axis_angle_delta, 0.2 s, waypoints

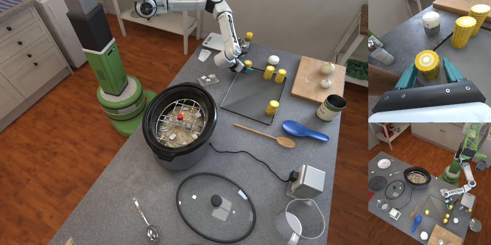R 924 47 36, 59 58 -56, 70 -72 0, 66. Base. Camera 916 -1010 886, -21 53 -82, 94 33 -3

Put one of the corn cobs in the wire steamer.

position: 0.0 0.0 0.0; gripper: 4.0
base: 0.0 0.0 0.0
